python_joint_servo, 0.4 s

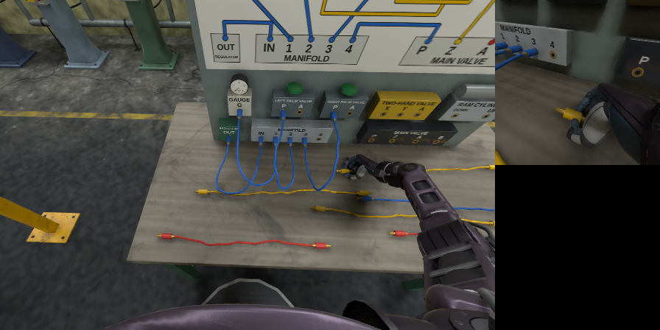R joints 32 41 -32 41 112 -46 -37, 538 -327 801, 2 57 -82, 100 1 3, 4, tips 14 26 91, 15 47 92, 6 37 57, -8 34 52, -18 33 47. Torso joints 738. Base. Head 2 56. Camera 122 -1 1447, 56 2 -83, 3 -100 0
arm.servo_j([0.550, 0.721, -0.564, 0.714, 1.949, -0.810, -0.647])
arm.gripper.move(0.004)
arm.move_thumb(0.014, 0.026, 0.091)
arm.move_index(0.015, 0.047, 0.092)
arm.move_middle(0.006, 0.037, 0.057)
arm.move_ring(-0.008, 0.034, 0.052)
arm.move_little(-0.018, 0.033, 0.047)
torso.move(0.738)
base.move(0.000, 0.000, 0.000)
head.move(0.027, 0.978)

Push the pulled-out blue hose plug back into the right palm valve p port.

arm.servo_j([0.526, 0.774, -0.581, 0.835, 1.926, -0.783, -0.545])
arm.gripper.move(0.000)
arm.move_thumb(0.018, 0.052, 0.074)
arm.move_index(0.021, 0.024, 0.073)
arm.move_middle(0.006, 0.037, 0.054)
arm.move_ring(-0.008, 0.034, 0.049)
arm.move_little(-0.018, 0.033, 0.044)
